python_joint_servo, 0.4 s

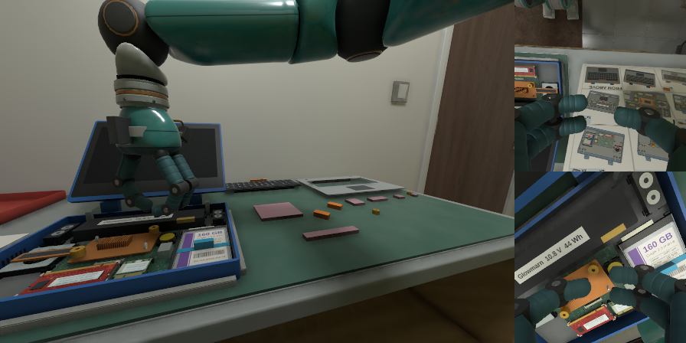R joints 119 31 -82 90 97 -83 -156, 461 62 57, 0 0 -100, -50 -87 0, 17, tips 0 -17 130, 12 16 131, -12 16 131. L joints 108 104 -52 119 119 -108 -42, 371 342 248, 0 1 -100, 1 100 1, 24, tips 0 22 129, 12 -20 131, -12 -20 130. Torso joints 400. Base. Camera 188 -23 163, 95 -25 -18, -25 -97 0
right.servo_j([2.076, 0.533, -1.431, 1.571, 1.690, -1.456, -2.718])
right.gripper.move(0.017)
right.move_thumb(0.000, -0.017, 0.130)
right.move_index(0.012, 0.016, 0.131)
right.move_middle(-0.012, 0.016, 0.131)
left.servo_j([1.893, 1.808, -0.910, 2.074, 2.068, -1.878, -0.734])
left.gripper.move(0.024)
left.move_thumb(0.000, 0.022, 0.129)
left.move_index(0.012, -0.020, 0.131)
left.move_middle(-0.012, -0.020, 0.130)
torso.move(0.400)
base.move(0.000, 0.000, 0.000)

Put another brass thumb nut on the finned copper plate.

right.servo_j([2.147, 0.755, -1.405, 1.726, 1.801, -1.503, -2.241])
right.gripper.move(0.018)
right.move_thumb(0.000, -0.018, 0.130)
right.move_index(0.012, 0.017, 0.131)
right.move_middle(-0.012, 0.017, 0.131)
left.move_middle(-0.012, -0.020, 0.131)
